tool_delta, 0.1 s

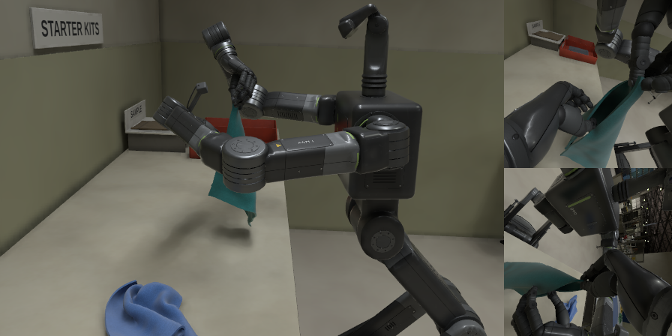R -31 203 1272, -16 87 -46, 94 0 -34, 0, tips 16 39 125, 22 50 126, 4 46 124, -12 47 122, -28 49 109. L -67 321 1289, 76 62 20, 26 0 -97, 21, tips 15 -29 124, 21 -65 126, 4 -65 126, -12 -66 121, -27 -68 109. Base. Camera 602, 1 29 96, 100 -4 0

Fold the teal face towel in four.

R500500500t500513496i498490497m500498499r500501500l500501500 L491500506500502500501t500499500i500499500m500500500r500500500l500500500 B500500500
